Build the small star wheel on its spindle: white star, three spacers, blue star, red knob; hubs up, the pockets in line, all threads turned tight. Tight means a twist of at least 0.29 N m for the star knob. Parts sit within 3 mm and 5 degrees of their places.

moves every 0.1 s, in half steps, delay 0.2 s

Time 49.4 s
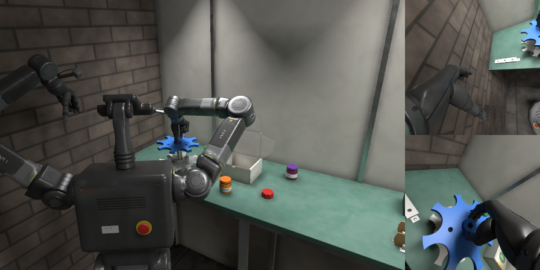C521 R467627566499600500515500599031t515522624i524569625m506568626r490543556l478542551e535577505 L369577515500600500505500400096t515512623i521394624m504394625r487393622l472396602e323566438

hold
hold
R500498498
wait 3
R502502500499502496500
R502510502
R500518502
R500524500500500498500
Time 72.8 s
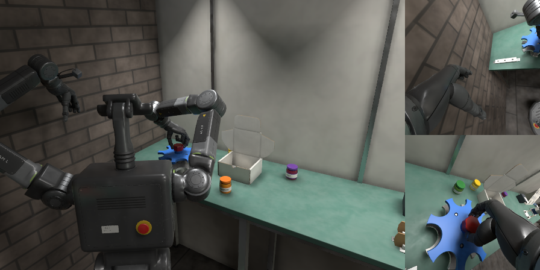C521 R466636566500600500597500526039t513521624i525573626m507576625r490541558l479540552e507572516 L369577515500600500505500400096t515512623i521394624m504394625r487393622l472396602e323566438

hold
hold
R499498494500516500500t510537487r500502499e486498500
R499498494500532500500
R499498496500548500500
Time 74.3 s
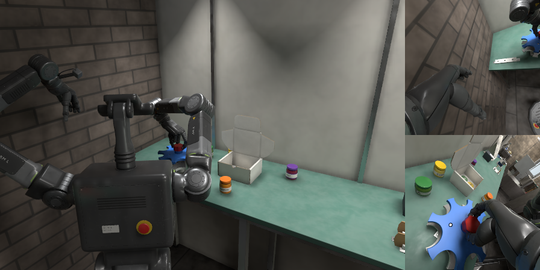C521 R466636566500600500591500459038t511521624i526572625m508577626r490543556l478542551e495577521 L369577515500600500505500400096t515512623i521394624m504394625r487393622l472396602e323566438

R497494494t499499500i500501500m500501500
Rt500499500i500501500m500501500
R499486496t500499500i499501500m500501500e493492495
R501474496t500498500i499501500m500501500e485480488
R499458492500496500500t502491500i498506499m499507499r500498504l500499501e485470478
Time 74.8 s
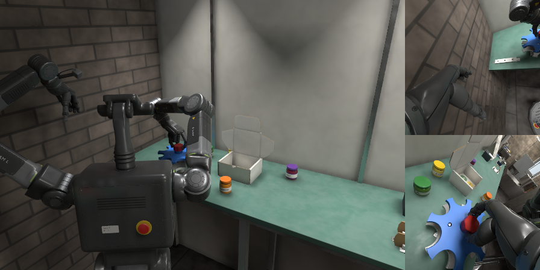C521 R466636566500600500591500458044t510519624i527576626m508580626r490543556l478542551e495577521 L369577515500600500505500400096t515512623i521394624m504394625r487393622l472396602e323566438

R496450483500488500500t503487500i498512499m499512499r500499504l501498505e490464470
R494440467500474500500t504485500i498515499m499514499r500498507l500499504e503454460
R491432446500458500500i499509500m499508500l500499503e519444446
R487428430500446500500i499503500m500502500r500501503l500500502e530442437
R486432424500442500500m500498500r500500502e534448436
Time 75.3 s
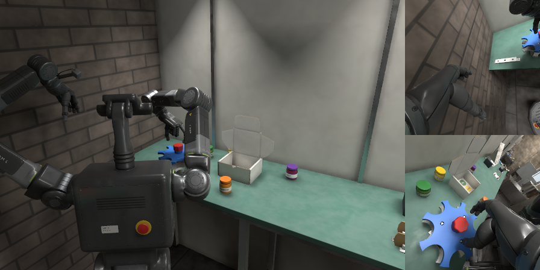C521 R464624561500600500595500470073t514505624i524591625m507593625r490541562l478540555e493569515 L368577515500600500505500400096t515512623i521394624m504394625r487393622l472396602e323566438

R487440430500446500500r500500502l501500502
R489456444500456500500m500498500
R494472467498472500500r500499501l500500502
R498488486
R502496498l500500501
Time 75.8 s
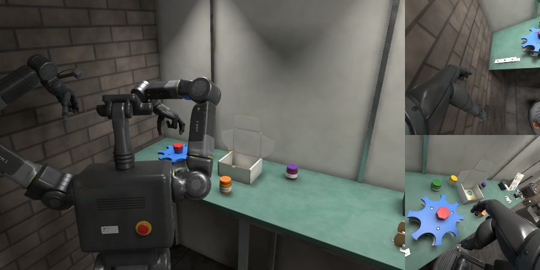C521 R460609545500600501599499515076t514501624i524592625m507592625r490541565l479539558e501557501 L368577515500600500505500400096t515512623i521394624m504394625r487393622l472396602e323566438

hold
hold
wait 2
R504500499
R506500499
R508500499
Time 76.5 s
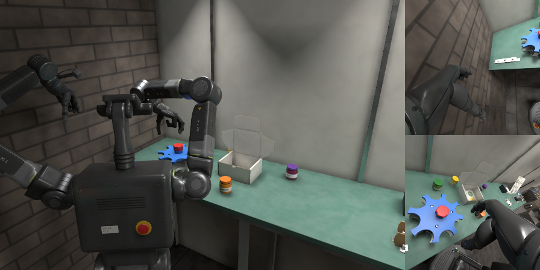C521 R460609544501600500599499517076t514501624i524592625m507592625r490540566l478539559e502556499 L368577515500600500505500400096t515512623i521394624m504394625r487393622l472396602e323566438

R506498499
hold
hold
hold
hold
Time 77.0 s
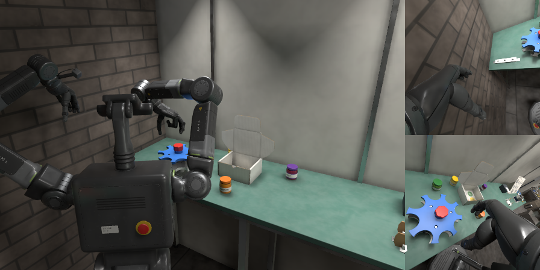C521 R461609544501600500599499517076t514501624i524592625m507592625r490540566l478539559e503556499 L368577515500600500505500400096t515512623i521394624m504394625r487393622l472396602e323566438

hold
hold
hold
hold
hold
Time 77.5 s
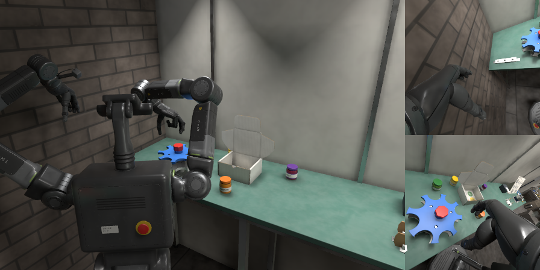C521 R461609544501600500599499517076t514501624i524592625m507592625r490540566l478539559e502556499 L368577515500600500505500400096t515512623i521394624m504394625r487393622l472396602e323566438

hold
hold
hold
hold
hold
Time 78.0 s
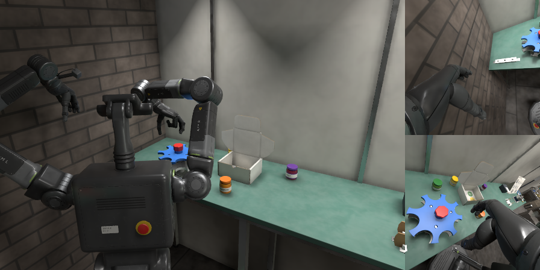C521 R461609544501600500599499517076t514501624i524592625m507592625r490540566l478539559e502556499 L368577515500600500505500400096t515512623i521394624m504394625r487393622l472396602e323566438

done
